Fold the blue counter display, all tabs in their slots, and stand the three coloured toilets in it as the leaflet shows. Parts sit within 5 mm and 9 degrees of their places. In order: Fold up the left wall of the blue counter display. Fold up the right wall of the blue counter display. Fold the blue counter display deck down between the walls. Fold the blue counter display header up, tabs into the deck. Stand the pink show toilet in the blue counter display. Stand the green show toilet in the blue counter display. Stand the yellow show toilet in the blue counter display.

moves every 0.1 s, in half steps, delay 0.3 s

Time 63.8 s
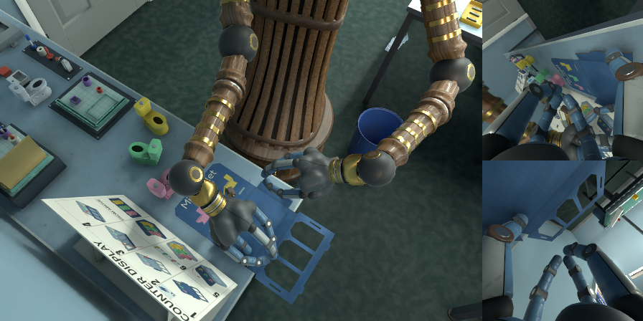C562 R521726310566560456550420467094t500401682i515500679m500515679r485500679e503682441 L526723361421558520556582488107t500612678i515500679m500485679r486500679e650690424

R504516507 L495492495
L495492495
L495492495
L494494493
L494494493
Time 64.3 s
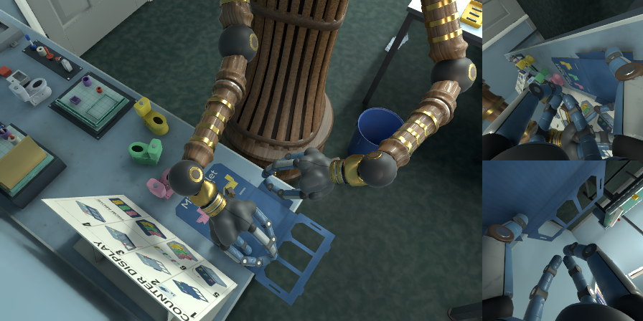C562 R521726310567560455550420468094t500402682i515500679m500515679r485500679e503682442 L526722360421558521557581488107t500612678i515500679m500485679r486500679e650689423

L492496494
L492496494
L492498492
L492498492
L490500492
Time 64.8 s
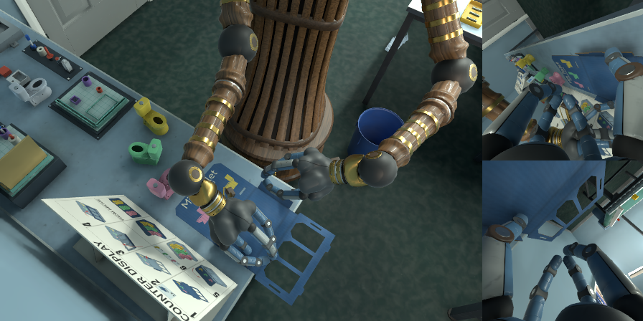C562 R521726310567559455550420468094t500402682i515500679m500515679r485500679e503682442 L525720359422559521558581488106t500612678i515500679m500485679r486500679e650688421

L490500492
L490502492
hold
hold
hold
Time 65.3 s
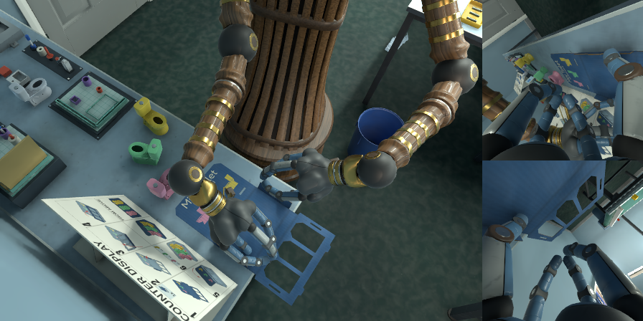C562 R521726310567559455550420468094t500402682i515500679m500515679r485500679e503682442 L524719357422560520558580487103t500608679i515500679m500485679r486500679e649687419

hold
hold
hold
L495504497
L494504493501504506500
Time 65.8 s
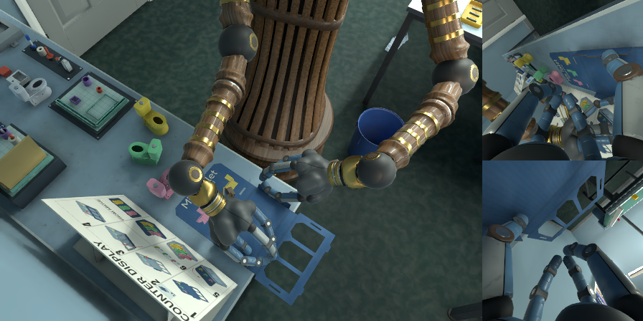C562 R521726310567559455550420468093t500402682i515500679m500515679r485500679e503682442 L524719356422560520558580486102t500607680i515500679m500485679r486500679e649687419

L492506492
L492506492
L490508494
L490512492
L490516494
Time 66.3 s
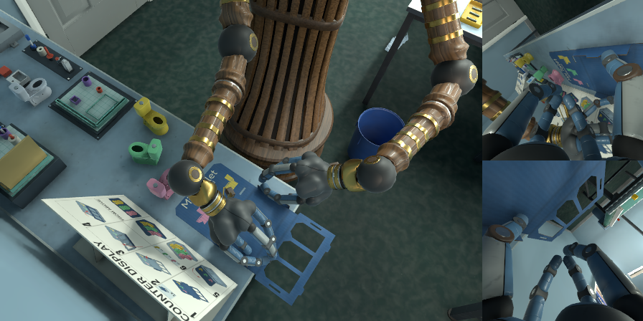C562 R521726310567559455550420468093t500402682i515500679m500515679r485500679e503682442 L523719355422559521557581485100t500605680i515500679m500485679r486500679e647686417

L491518496501500504500
L493518498
L496514499e493500498
L496508501
hold
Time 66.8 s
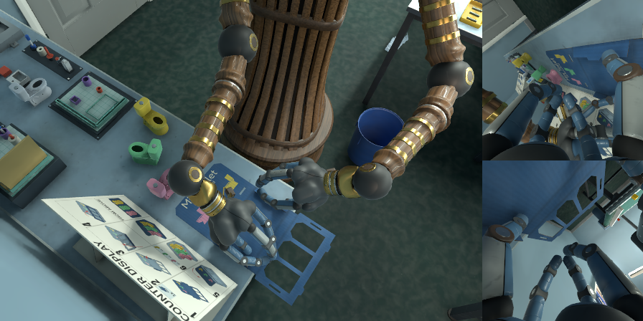C562 R521726310567560455550420468093t500402682i515500679m500515679r485500679e503683442 L521723352421558521556581484102t500607680i515500679m500485679r486500679e644687417

hold
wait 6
L499500502
L499486502
L500470502
L503462503
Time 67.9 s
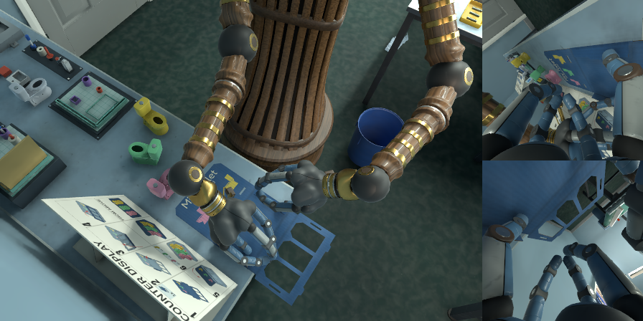C562 R521726310567560455550420468093t500402682i515500679m500515679r485500679e503682442 L521724352421558521556582485102t500607680i515500679m500485679r486500679e644686417

L504466507
L510472516
L514480523
L509490518
hold
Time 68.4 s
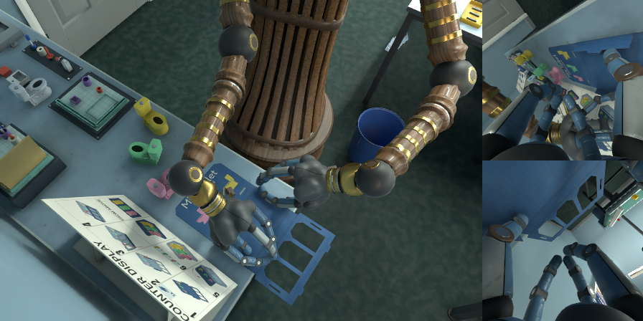C562 R521726310567560455550420468093t500402682i515500679m500515679r485500679e503682442 L522716353421558521556582485104t500609679i515500679m500485679r486500679e647685417

hold
hold
hold
R503488505498502492500 L519500469510488500500e503488489
R501464506498508492500 L538500435520476499500
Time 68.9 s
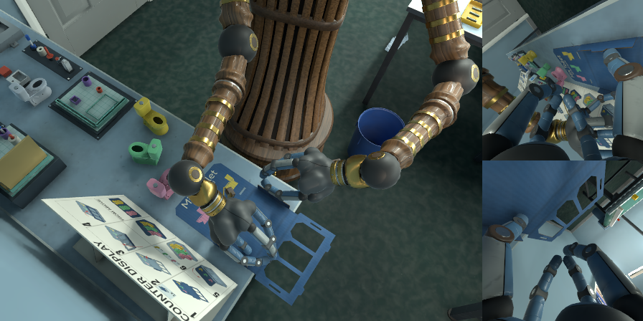C562 R521726310567560455550420468093t500402682i515500679m500515679r485500679e503682442 L524715356421557521555582485104t500609679i515500679m500485679r486500679e648686418

R493462504501516487500e521510511 L549500424522472499500
R485472506504522485500e520510514 L547502429522470497500
R478486510506528482500e515518521 L546504425522470497500
R474496512506530482500e516524525 L543506424522470499500
R472500511508530482500 L540508420522470499500
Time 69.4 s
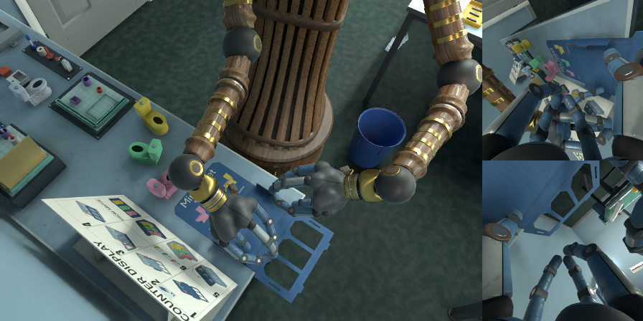C562 R520720310565556449540417461105t500391679i515500679m500515679r485500679e508686445 L533715340418555515557582510104t500609679i515500679m500485679r486500679e650682416

R474502511508530484500 L539510414523470501500
R474502512508532484500 L536510413523472501500
R473504517508532482500 L534512413523472501500e464466461
R472502519506530482500 L535512415521470501500e463464460
R472504519506530484500 L537512417521470503500e456464461
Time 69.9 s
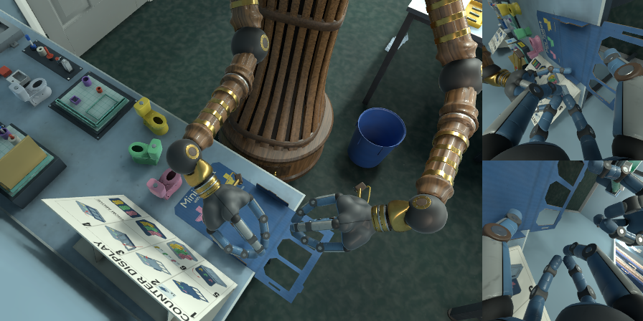C562 R514720312558551437516416448105t500391679i515500679m500515679r485500679e514694454 L544718318416553506551576540104t500610679i515500679m500485679r486500679e645676409

R472506521508530484500 L537518425523470503500e448466463
R473506523508530484500 L535524434523470503500e444466464
R475506523506530484500 L534530446521472503500
R475508523506528484500 L533532457519474504500
R476510527508528484500 L521522474513482501500
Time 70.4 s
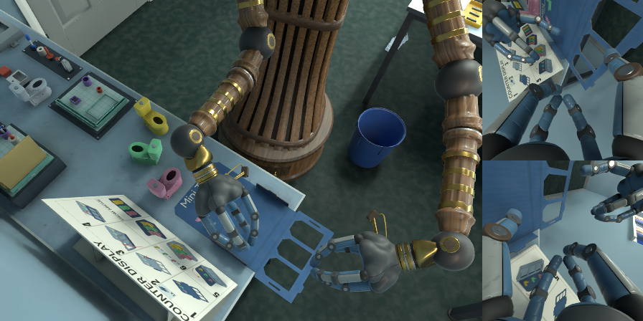C562 R505721316546548425485421441105t500391679i515500679m500515679r485500679e519701464 L554722295414551495534565568104t500610679i515500679m500485679r486500679e634667399

R474510529508530484500 L505506495504492499500
R475508531509532486500e526510529
R477510532509532486500e527506528
R479512532508530484500e527506528
R477514534508530484500e527504526 L498498507
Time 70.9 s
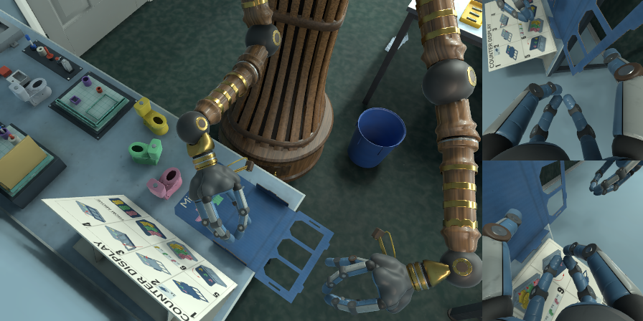C562 R498724323531548418457430443105t500390679i515500679m500515679r485500679e525706474 L560728286414549489521556580104t500610679i515500679m500485679r486500679e626663395

R478514536508530484500e529502526
R480512538508532484500
R483514539508532484500
R483512541509530486500
R483514541511530485500
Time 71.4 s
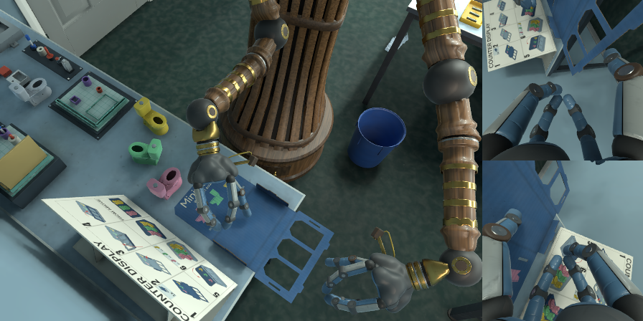C562 R491728333512551415429445457105t500390679i515500679m500515679r485500679e533708483 L560728286414550488521556580104t500610679i515500679m500485679r486500679e626663395

R487516540510530483500
R493520529507522488500
R497524513
R500526502
R500526500
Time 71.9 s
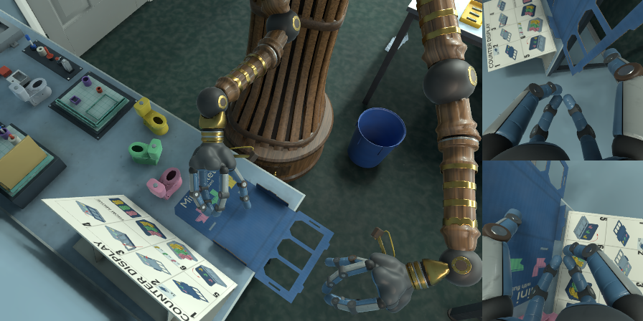C562 R487732342499556417413458473105t500390679i515500679m500515679r485500679e542706489 L560728286414549488521556580104t500610679i515500679m500485679r486500679e626663395

R499522502
R498520500
hold
hold
hold
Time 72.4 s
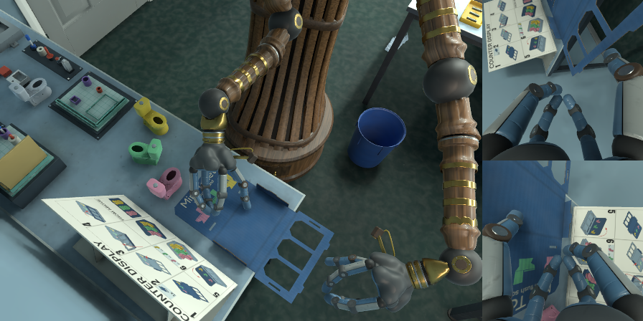C562 R487736343500557418411463474102t500394680i515500679m500515679r485500679e542706489 L560728286414550488521556580104t500610679i515500679m500485679r486500679e626663395

hold
hold
L499494506
hold
hold
hold
